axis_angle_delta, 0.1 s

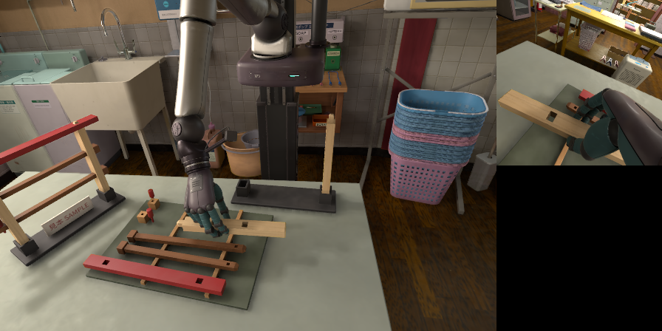R 626 -32 85, -3 34 -94, 100 8 0, 25, tips 16 27 125, 21 67 126, 3 67 126, -10 40 66, -22 39 60. Base. Camera 1116 172 590, -81 -22 -55, -21 98 -8

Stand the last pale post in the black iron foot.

position: -0.1 -0.4 0.1; rotation: 0.96 -0.28 0.00 0.3; gripper: 1.0; thumb: 0.2 1.8 -0.5; index: 0.0 -1.1 -0.3; middle: 0.0 -0.3 -0.1; ring: -0.1 0.0 0.0; little: 0.0 0.0 0.0
base: -0.1 -0.4 0.0
